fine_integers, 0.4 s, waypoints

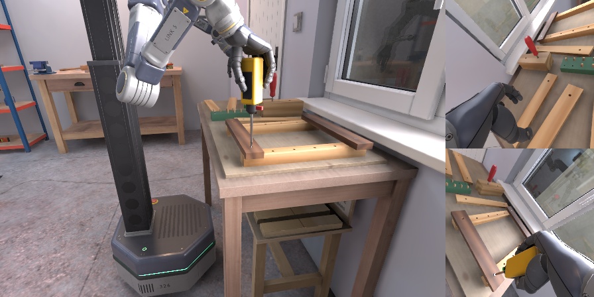R 324 -435 983, 7 -3 -100, 91 42 5, 35, tips 1 16 122, 21 63 124, 4 69 124, -12 72 122, -27 65 109. L 440 277 938, 0 0 -100, -82 57 0, 60, tips 15 -9 125, 23 -84 126, 6 -84 125, -10 -40 66, -22 -39 59. Base. Camera 167 -1022 1065, 13 91 -39, 99 -15 -2
32430,-43485,98326,16504,25833,158,3519,71,1559,12197,2139,6275,12407,440,6881,12418,-1249,7153,12177,-2748,6515,10917,43996,27710,93844,14497,-27866,-8,6050,1520,-892,12459,2324,-8445,12583,638,-8438,12540,-981,-4042,6625,-2165,-3946,5914,0,0,0

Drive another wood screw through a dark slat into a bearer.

32521,-43615,97108,16716,25912,324,2006,1519,3623,12032,2062,5632,12256,441,6351,12346,-1219,6894,12130,-2742,6525,10917,44073,27606,93861,14494,-27858,-34,6092,1525,-901,12460,2322,-8464,12583,635,-8457,12543,-981,-4045,6639,-2150,-3946,5917,0,4,-3
